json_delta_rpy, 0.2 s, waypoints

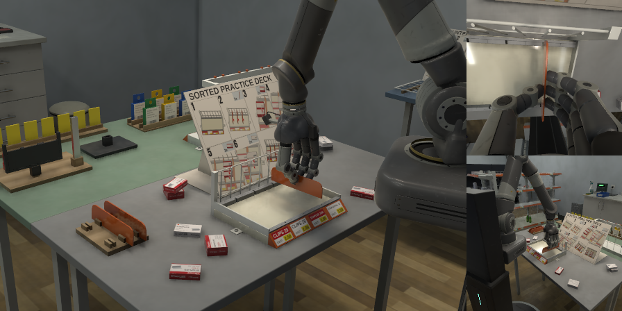R 403 -127 88, -8 -8 -99, -37 -92 11, 0, tips 0 -11 175, 30 10 177, 0 10 177, -30 10 177. Base. Camera 20 1178 680, 37 -85 -37, -91 -41 3

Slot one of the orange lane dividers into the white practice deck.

{"arm": {"position": {"x": -1.7, "y": 1.4, "z": -1.1}, "rotation": {"roll": -0.2, "pitch": -0.1, "yaw": 0.3}, "thumb": {"thumb_x": 0.0, "thumb_y": 18.6, "thumb_z": -9.0}, "index": {"index_x": 0.0, "index_y": -10.5, "index_z": -4.5}, "middle": {"middle_x": 0.0, "middle_y": -10.5, "middle_z": -4.5}, "ring": {"ring_x": 0.0, "ring_y": -10.5, "ring_z": -4.5}}, "base": {"forward": 0.6, "left": 0.0, "turn_left": 0.0}}
